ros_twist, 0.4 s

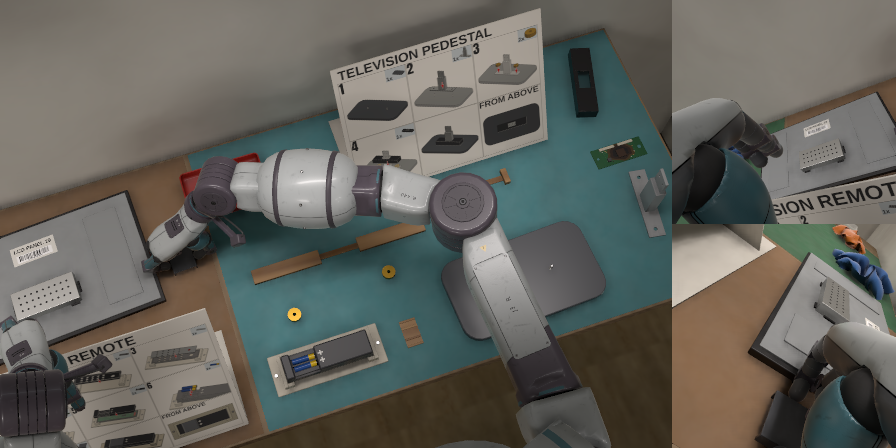R 901 49 3, 1 1 -100, 29 96 1, 30, tips 24 24 134, 24 93 136, 8 54 93. L 740 330 337, 0 0 -100, -100 0 0, 119, tips 21 14 152, 30 -130 154, 6 -130 154. Base. Camera 156 164 1757, 32 -21 -92, -61 -79 -3

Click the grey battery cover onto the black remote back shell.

right_twist: {linear: {x: 0.000, y: 0.000, z: 0.000}, angular: {x: 0.00, y: 0.00, z: 0.00}}
right_gripper: {position: 0.011}
right_thumb: {thumb_x: 0.001, thumb_y: 0.011, thumb_z: 0.000}
right_index: {index_x: 0.002, index_y: -0.012, index_z: -0.003}
right_middle: {middle_x: 0.000, middle_y: 0.000, middle_z: -0.005}
left_twist: {linear: {x: 0.000, y: 0.000, z: 0.000}, angular: {x: 0.00, y: 0.00, z: 0.00}}
left_gripper: {position: 0.119}
left_thumb: {thumb_x: 0.000, thumb_y: 0.000, thumb_z: 0.000}
left_index: {index_x: 0.000, index_y: 0.000, index_z: 0.000}
left_middle: {middle_x: 0.000, middle_y: 0.000, middle_z: 0.000}
cmd_vel: {linear: {x: 0.000, y: 0.000}, angular: {z: 0.000}}
